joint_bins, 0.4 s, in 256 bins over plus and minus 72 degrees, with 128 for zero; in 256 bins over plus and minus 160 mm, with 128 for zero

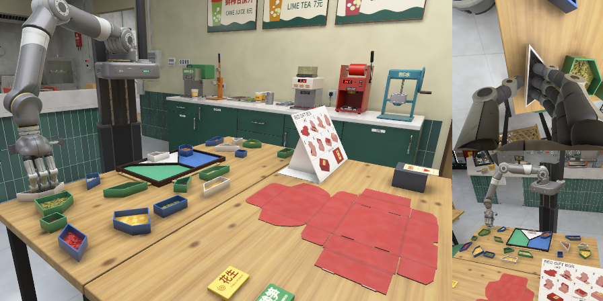R joints 53 73 11 78 -12 28 -67, 522 -426 40, 15 4 -99, 96 24 16, 16, tips 0 -21 176, 30 18 178, 0 18 178, -30 19 178. Torso joints 977. Base. Camera 1636 -419 448, -79 54 -28, 56 83 2

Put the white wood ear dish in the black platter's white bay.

128 128 128 128 128 128 128 0 128 133 128 128 122 128 128 122 128 128 122 128 128 128 128 128
